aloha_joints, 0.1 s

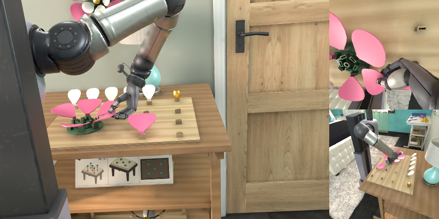R joints 144 59 2 113 -37 -60 63, 351 -201 867, -52 80 -30, 8 -30 -95, 1, tips 13 32 105, 18 47 105, 3 45 105, -11 43 102. Torso joints 747. Base. Camera -649 -340 1237, 94 -3 -35, -6 -100 -7
[2.505, 1.033, 0.041, 1.971, -0.645, -1.040, 1.108, 0.02, 0.013, 0.032, 0.105, 0.018, 0.047, 0.105, 0.003, 0.045, 0.105, -0.011, 0.043, 0.102, 0.747, 0.000, 0.000, 0.000]

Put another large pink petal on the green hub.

[2.507, 1.035, 0.037, 1.970, -0.645, -1.042, 1.107, 0.09, 0.013, 0.029, 0.105, 0.018, 0.051, 0.105, 0.003, 0.049, 0.105, -0.011, 0.047, 0.102, 0.747, 0.000, 0.000, 0.000]
